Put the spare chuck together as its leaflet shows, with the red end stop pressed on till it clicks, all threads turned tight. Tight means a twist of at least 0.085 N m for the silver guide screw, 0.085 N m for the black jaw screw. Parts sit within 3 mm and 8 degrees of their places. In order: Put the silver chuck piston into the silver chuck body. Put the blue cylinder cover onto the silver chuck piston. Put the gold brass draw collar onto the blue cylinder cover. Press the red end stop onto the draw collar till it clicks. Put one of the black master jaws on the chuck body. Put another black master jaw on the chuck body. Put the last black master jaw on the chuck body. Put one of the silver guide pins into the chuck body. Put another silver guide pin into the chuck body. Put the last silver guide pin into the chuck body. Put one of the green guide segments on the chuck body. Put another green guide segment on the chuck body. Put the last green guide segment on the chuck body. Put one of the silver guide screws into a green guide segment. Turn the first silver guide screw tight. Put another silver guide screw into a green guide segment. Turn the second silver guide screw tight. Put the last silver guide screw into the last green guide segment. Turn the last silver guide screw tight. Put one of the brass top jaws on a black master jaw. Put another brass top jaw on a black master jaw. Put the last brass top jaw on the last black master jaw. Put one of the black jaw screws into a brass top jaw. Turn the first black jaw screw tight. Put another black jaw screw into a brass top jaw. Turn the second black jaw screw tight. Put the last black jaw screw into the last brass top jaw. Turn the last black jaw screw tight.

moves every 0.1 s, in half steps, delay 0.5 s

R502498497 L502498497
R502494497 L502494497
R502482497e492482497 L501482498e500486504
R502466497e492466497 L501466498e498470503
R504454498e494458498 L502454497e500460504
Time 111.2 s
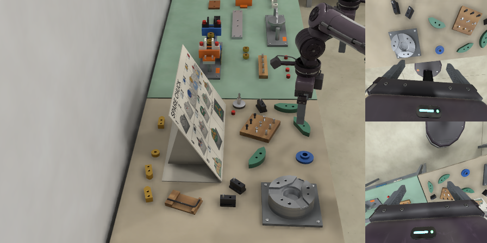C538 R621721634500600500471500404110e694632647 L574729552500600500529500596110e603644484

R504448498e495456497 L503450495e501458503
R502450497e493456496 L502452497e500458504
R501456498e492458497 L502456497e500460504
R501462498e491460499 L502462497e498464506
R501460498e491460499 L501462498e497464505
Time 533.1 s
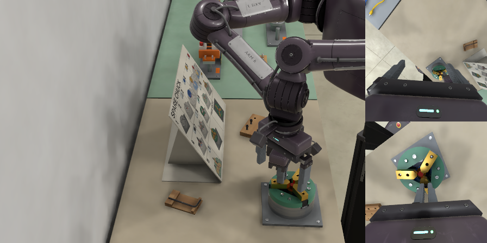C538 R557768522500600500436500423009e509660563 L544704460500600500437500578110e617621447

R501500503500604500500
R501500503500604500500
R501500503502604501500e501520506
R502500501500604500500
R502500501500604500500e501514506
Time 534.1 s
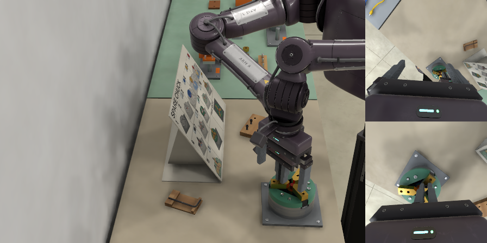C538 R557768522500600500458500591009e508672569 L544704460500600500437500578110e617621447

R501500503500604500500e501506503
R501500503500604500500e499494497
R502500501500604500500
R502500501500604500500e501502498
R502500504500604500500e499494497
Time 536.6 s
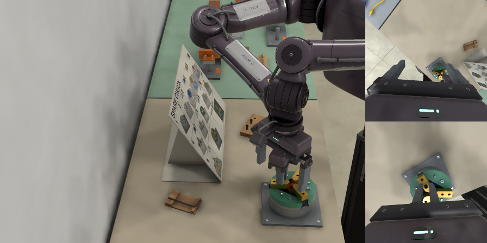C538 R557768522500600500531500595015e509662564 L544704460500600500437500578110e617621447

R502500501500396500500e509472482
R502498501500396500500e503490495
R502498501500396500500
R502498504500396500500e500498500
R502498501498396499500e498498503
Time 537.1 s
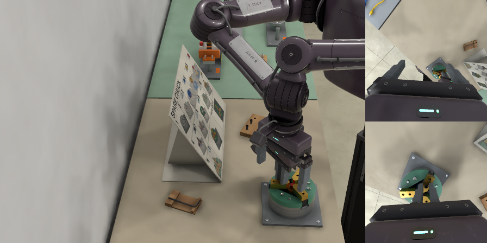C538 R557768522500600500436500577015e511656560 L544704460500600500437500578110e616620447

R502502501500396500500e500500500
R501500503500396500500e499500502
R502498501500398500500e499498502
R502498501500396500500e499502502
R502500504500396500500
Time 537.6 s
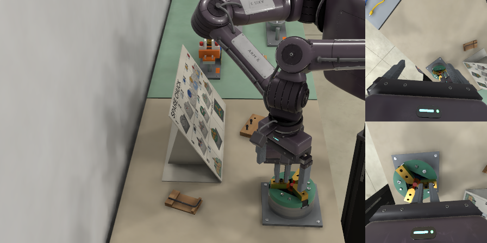C538 R557768521500600500401500487015e511653559 L544704460500600500437500578110e617620447

R502498501500396500500e499502502
R502498501500402500485
R502500501500438500500
R502500501500476500500
hold
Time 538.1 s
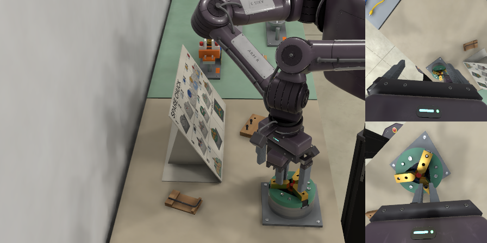C538 R557768522500600500458500409015e512653558 L544704460500600500437500578110e617621447

R502498501
hold
hold
hold
hold
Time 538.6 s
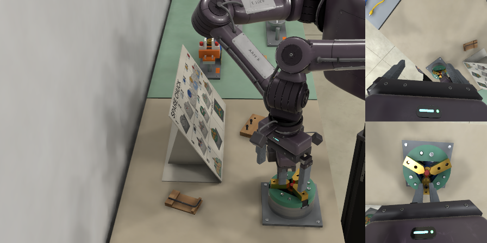C538 R557768522500600500505500400010e512652558 L544704460500600500437500578110e617621447

R502498501499544502500
R502498501500590500500
R501498503500604500500
R501498503500604500500
R503498502500604500500
R503498502500604500500
R502498501500604500500
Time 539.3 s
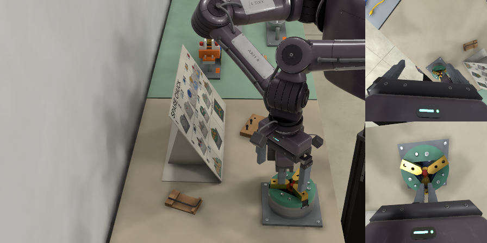C538 R557768521500600500481500402009e511653558 L544704460500600500437500578110e617621447

R502498501500604500500
R502498501500604500500e499518509
R501498503500604500500
R501498503500604500500
R502500501502604501500
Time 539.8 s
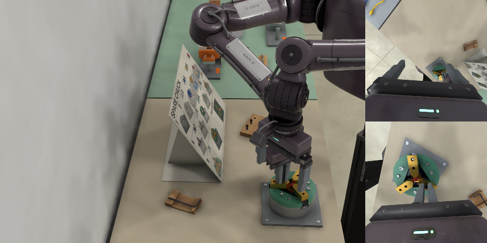C538 R557768521500600500404500473009e509663565 L544704460500600500437500578110e617621447

R502498501502604501500
R502498501500604500500
R503498502500604500500e499500502
R503498502500604500500e502492494
R502498501500602500500
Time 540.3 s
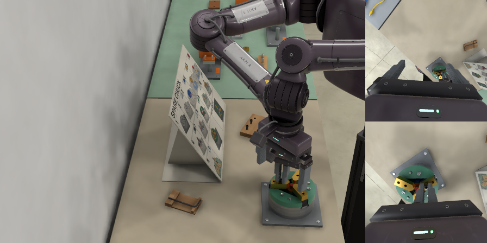C538 R557768521500600500426500567009e508670568 L544704460500600500437500578110e617621447

R502498501500604500500e499500502
R502498501500604500500e500492496
R502498501500604500500
R503498502500604500500e501500498
R503498502500604500500e500494496
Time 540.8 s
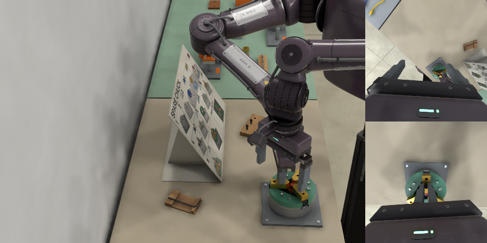C538 R557768522500600500517500599009e508672569 L544704460500600500437500578110e617621447

R502500501500604500500
R502500501500604500500e498494499
R502500501500604500500
R502500501500598500510e500508504
R502500501500562500506
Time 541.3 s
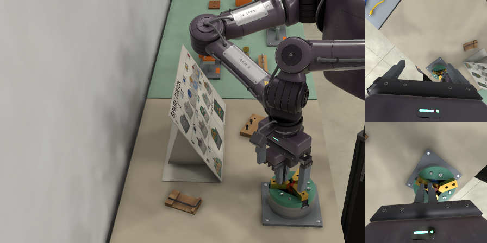C538 R557768522500600500592500539009e508672569 L544704460500600500437500578110e617621447

R502500501500524500500
hold
R502498501500492500500
R502498501500454500500
R502498501500416500500
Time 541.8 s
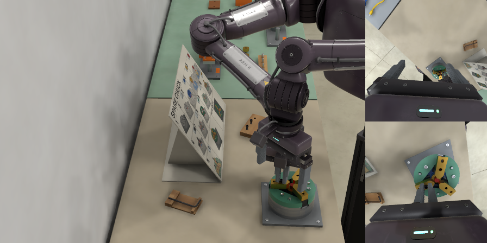C538 R557768522500600500589500455009e508673569 L544704460500600500437500578110e617621447

R503498502500400500500e500478488
R503498502500396500500
R502500501500396500500e500476488
R501500503500396500500
R502498501500396500500
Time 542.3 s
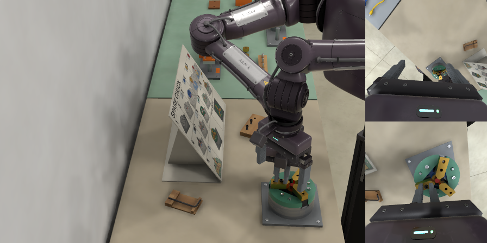C538 R557768522500600500599500484015e508672569 L544704460500600500437500578110e617621447

R503498499500396500500e501470484
R502498501500396500500
R502498501500396500500
R502498501500396500500
R502498501498396499500e505472489
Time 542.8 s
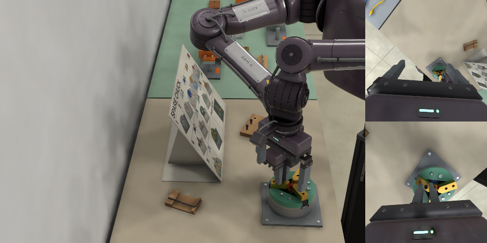C538 R557768522500600500573500568015e509666566 L544704460500600500437500578110e617621447

R502500501498396499500
R502498501499396502500
R502498501500396500500
R503498502500396500500e502494497
R502498501500398500500
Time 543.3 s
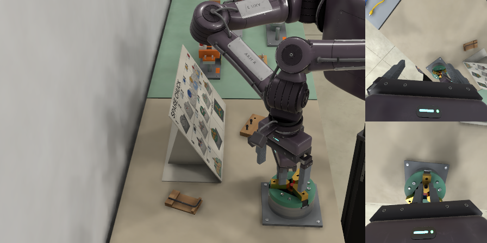C538 R557768522500600500471500596015e510658561 L544704460500600500437500578110e617621447

R501500503500398500500e499502502
R501498503500396500500
R501498503500396500500e498502503
R502498501500396500500
R502500501500396500500e498506503
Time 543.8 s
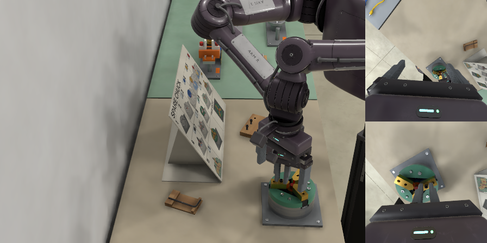C538 R557768522500600500407500536015e511654559 L544704460500600500437500578110e617621447

R502500501500396500500
R502500501500396500500e499502502
R502498501500396500500e499502502
R503498502500402500485
R503498502500438500500
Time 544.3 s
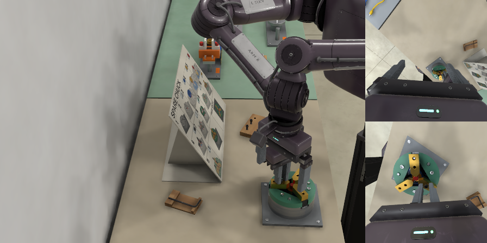C538 R557768522500600500426500433015e511654558 L544704460500600500437500578110e616621447

R502498501500478500500
R502498501500496500500
hold
hold
hold
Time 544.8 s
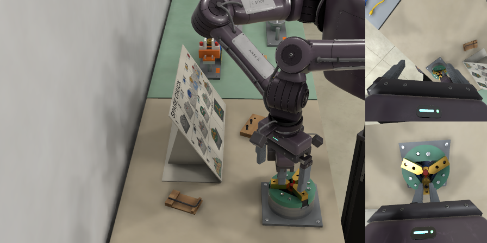C538 R557768522500600500503500400015e512652557 L544704460500600500437500578110e617621447

hold
R501500503500544500500
R501500503500588500500
R501500503500602500500
R501500503500604500500
R501500503500604500500
R501500503500604500500
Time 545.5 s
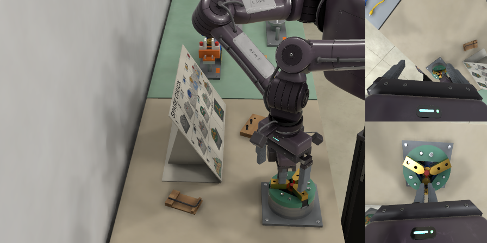C538 R557768522500600500500500400009e512653558 L544704460500600500437500578110e617621447

R501500503500604500500
R501500503500604500500e498520511
R501500503500604500500
R501500503500604500500
R503500502502604501500
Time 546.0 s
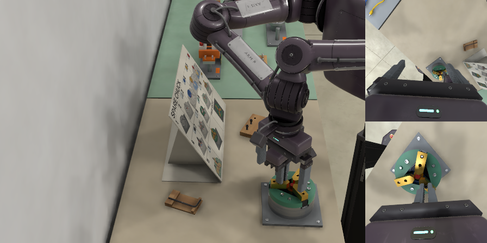C538 R557768521500600500416500445009e509661563 L544704460500600500437500578110e617621447

R503500502502602501500
R502500504500602500500
R501500503500604500500e500518512
R503500502500604500500
R503500502500604500500e502500497
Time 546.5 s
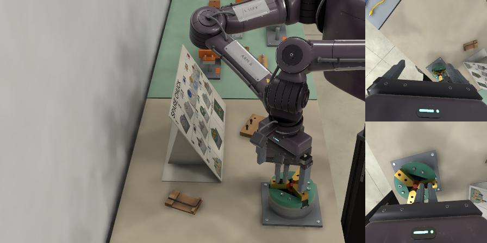C538 R557768521500600499405500532009e508666567 L544704460500600500437500578110e617621447

R502500501500604500500e500496496
R502500501500602500500
R502500501500604500500e501500498
R502500501500604500500e502494494
R502500501500604500500
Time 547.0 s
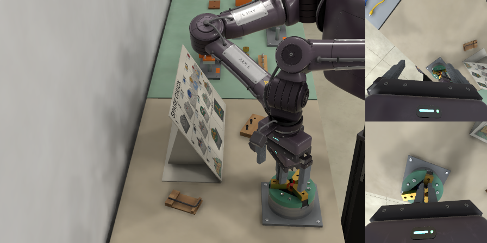C538 R557768522500600500476500597009e508672569 L544704460500600500437500578110e617620447

R502500501500604500500e501500498
R502500501500604500500e499494497
R502500501500604500500
R502500501500604500500e499514509
R502500501498596499510
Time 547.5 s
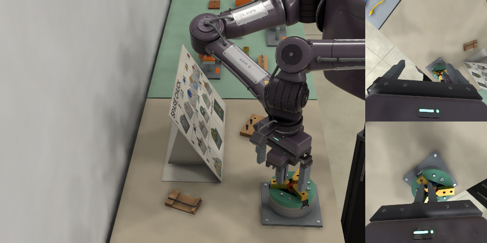C538 R557768522500600500569500572009e508672569 L544704460500600500437500578110e617621447

R502500501500560500506
R502500501500524500500
hold
R502500501500492500500
R502500501500454500500e499468483
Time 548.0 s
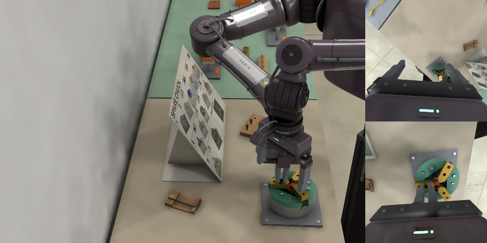C538 R557768522500600500596500471009e508675571 L544704460500600500437500578110e617621447

R503498499500416500500
R503498499500400500500e502470482
R503498502500396500500
R501498503500396500500
R502500501500396500500
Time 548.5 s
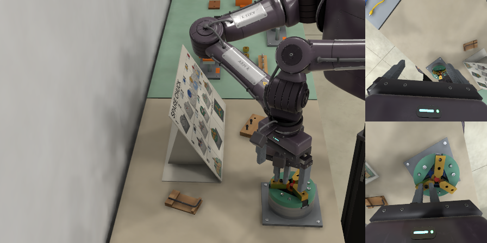C538 R557769522500600500592500460015e508673569 L544704460500600500437500578110e617621447

R502498501500396500500
R502498501500396500500
R502498501499396502500
R502498501498396499500
R501500503500396500500e504472486
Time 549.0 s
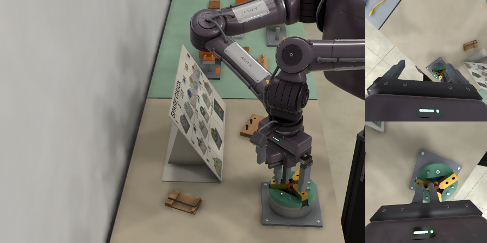C538 R557768522500600500590500544015e508667566 L544704460500600500437500578110e617621447

R502500501500396500500
R503498499500396500500
R502498501500396500500e508472484
R501498503500396500500
R502498501500396500500e506482490
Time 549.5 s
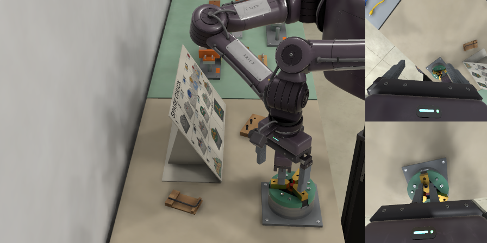C538 R557768522500600500500500600015e509660563 L544704460500600500437500578110e617621447

R503498502500396500500e500498500
R503498502500396500500e498504503
R502498501498398499500e496504507
R502500501500396500500e498504503
R502500501500396500500
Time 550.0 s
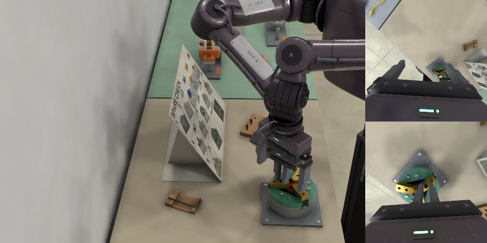C538 R557768522500600500415500553015e512653558 L544704460500600500437500578110e617621447

R502498501500396500500e500498500
R502496501500396500500
R501500503500396500500e499502502
R502500501500396500500
R502498501500404500485
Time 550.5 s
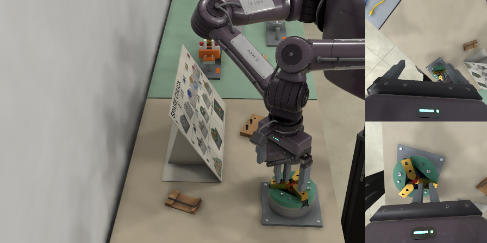C538 R557768522500600500406500467015e511654559 L544704460500600500437500578110e617621447

R502498501500438500500
R502500501500476500500
hold
hold
hold
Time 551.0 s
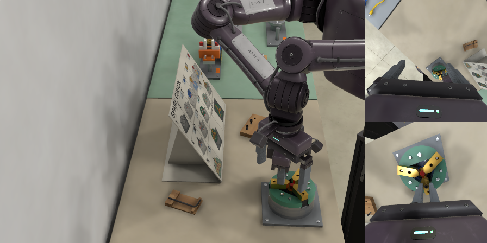C538 R557768522500600500487500401015e512651557 L544704460500600500437500578110e617621447

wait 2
R501498503500546500500
R502498501500590500500
R502500501500602500500
R501500503500602500500
R501500503500604500500
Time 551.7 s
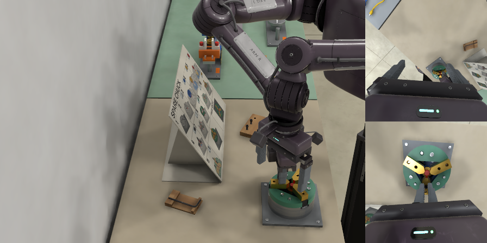C538 R557768522500600500506500400009e513651556 L544704460500600500437500578110e617621447

R501500503500604500500
R501500503500604500500
R502500504500604500500
R502500504502604501500e498520506
R502500504502604501500
